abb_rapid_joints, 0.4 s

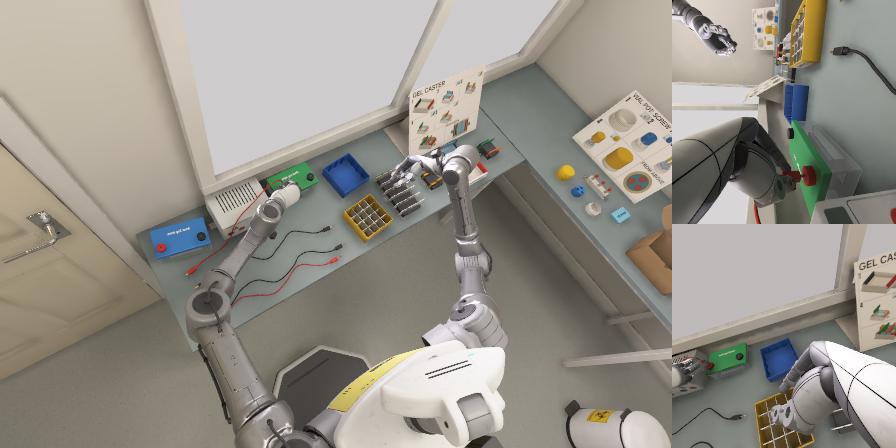R joints 14 45 23 112 68 -101 61, 556 -462 1025, -1 72 -70, 83 -39 -41, 10, tips 15 32 134, 16 69 135, 7 47 80, -11 43 72. L joints 68 16 -89 58 -19 -3 43, 770 -166 890, 76 -18 -63, 13 98 -12, 0, tips 17 -39 133, 18 -61 135, 7 -48 68, -11 -47 60. Torso joints 754. Base. Camera 238 218 2029, 25 -37 -89, -54 -82 18
T_ROB_R: MoveAbsJ [14.3,45.4,22.6,112.1,67.9,-101.0,60.7], vmax, fine, tool0;
T_ROB_R: g_MoveTo 9.7;
T_ROB_R: Set_thumb [15.5,32.0,134.5];
T_ROB_R: Set_index [16.4,68.5,135.3];
T_ROB_R: Set_middle [6.9,47.4,80.2];
T_ROB_R: Set_ring [-10.8,43.4,71.6];
T_ROB_L: MoveAbsJ [68.2,16.2,-89.5,57.6,-19.5,-2.8,42.5], vmax, fine, tool0;
T_ROB_L: g_MoveTo 0.0;
T_ROB_L: Set_thumb [16.6,-38.6,133.4];
T_ROB_L: Set_index [17.8,-60.7,135.1];
T_ROB_L: Set_middle [7.0,-48.5,68.2];
T_ROB_L: Set_ring [-10.9,-46.5,60.1];
Set_torso [754.1];
Set_base [0.0,0.0,0.0];

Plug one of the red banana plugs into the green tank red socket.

T_ROB_R: MoveAbsJ [14.4,45.4,22.5,111.9,67.9,-101.0,60.6], vmax, fine, tool0;
T_ROB_R: Set_thumb [14.9,32.0,134.4];
T_ROB_R: Set_index [16.1,69.2,135.4];
T_ROB_R: Set_middle [6.8,47.5,80.8];
T_ROB_R: Set_ring [-10.8,43.0,71.8];
T_ROB_L: MoveAbsJ [66.5,14.9,-87.9,55.3,-20.2,-1.6,41.0], vmax, fine, tool0;
T_ROB_L: Set_thumb [23.6,-79.5,110.4];
T_ROB_L: Set_index [25.9,-21.6,110.1];
T_ROB_L: Set_middle [6.9,-48.5,68.0];
T_ROB_L: Set_ring [-10.9,-46.3,59.9];
Set_base [0.0,0.1,0.0];
